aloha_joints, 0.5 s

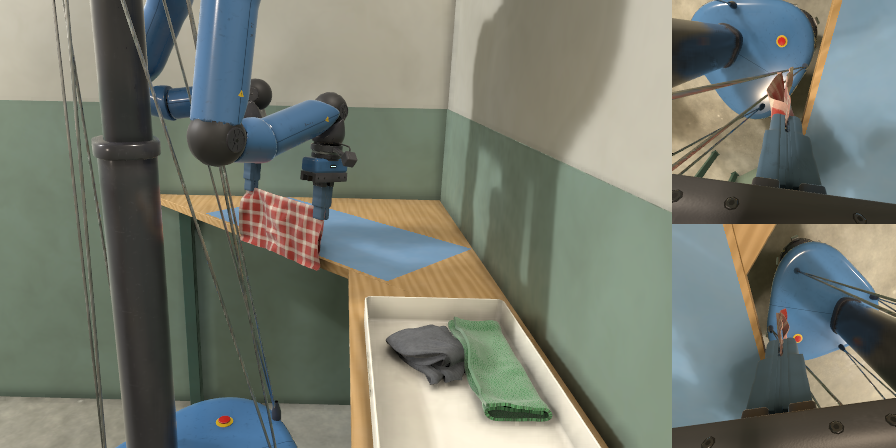R joints -30 -19 121 1 -107 -80, 262 -106 919, -9 -4 -99, -93 -35 10, 2. L joints -32 -36 134 5 -101 -37, 174 136 938, -9 -3 -100, 94 34 -10, 2. Torso joints 805. Base. Camera -195 -1195 1241, 40 87 -28, 91 -41 2
[-0.564, -0.631, 2.334, 0.079, -1.762, -0.646, 0.02, -0.526, -0.333, 2.103, 0.016, -1.871, -1.399, 0.02, 0.805, 0.000, 0.000, 0.000]

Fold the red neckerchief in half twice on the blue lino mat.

[-0.263, -0.476, 2.123, 0.094, -1.773, -0.946, 0.00, -0.489, -0.167, 1.848, 0.021, -1.839, -1.430, 0.00, 0.805, 0.000, 0.000, 0.000]
